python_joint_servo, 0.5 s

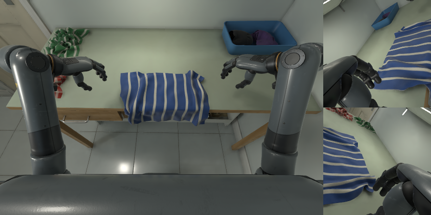R joints 5 17 14 129 51 -99 -28, 488 -269 935, 10 9 -99, 72 69 13, 47, tips 17 15 124, 26 79 124, 6 79 125, -15 79 121. L joints 4 16 12 131 49 -99 -26, 480 253 931, 8 -9 -99, -72 68 -13, 47, tips 17 -15 123, 26 -78 125, 6 -79 124, -15 -79 121. Torso joints 632. Base. Head 0 60. Camera 117 0 1370, 50 0 -87, 0 -100 0
right.servo_j([0.092, 0.305, 0.248, 2.257, 0.887, -1.721, -0.483])
right.gripper.move(0.047)
right.move_thumb(0.017, 0.015, 0.124)
right.move_index(0.026, 0.079, 0.124)
right.move_middle(0.006, 0.079, 0.125)
right.move_ring(-0.015, 0.079, 0.121)
left.servo_j([0.070, 0.277, 0.209, 2.293, 0.851, -1.726, -0.453])
left.gripper.move(0.047)
left.move_thumb(0.017, -0.015, 0.123)
left.move_index(0.026, -0.078, 0.125)
left.move_middle(0.006, -0.079, 0.124)
left.move_ring(-0.015, -0.079, 0.121)
torso.move(0.632)
base.move(0.000, 0.000, 0.000)
head.move(0.002, 1.051)

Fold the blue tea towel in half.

right.servo_j([0.129, 0.323, 0.268, 2.205, 0.898, -1.707, -0.494])
right.move_index(0.026, 0.078, 0.125)
right.move_middle(0.006, 0.078, 0.125)
right.move_ring(-0.016, 0.079, 0.121)
left.servo_j([0.105, 0.292, 0.235, 2.240, 0.867, -1.709, -0.472])
left.gripper.move(0.048)
left.move_thumb(0.017, -0.014, 0.124)
left.move_middle(0.006, -0.079, 0.125)
